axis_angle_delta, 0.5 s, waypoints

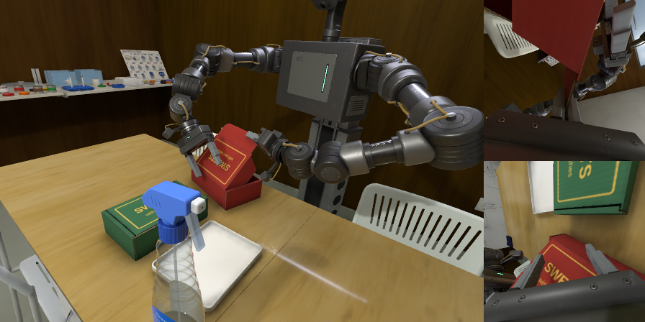R 610 77 109, -13 67 -74, 45 -62 -64, 80. L 470 101 201, 4 -100 1, 73 4 68, 2. Base. Camera 931 698 457, -53 -74 -42, -83 56 7

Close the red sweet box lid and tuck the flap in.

right position: -1.6 3.0 -2.0; rotation: -0.54 -0.01 0.84 1.7
left position: -1.2 -0.1 -2.2; rotation: 0.05 -1.00 0.02 23.7; gripper: 0.0
base: 0.0 0.0 0.0
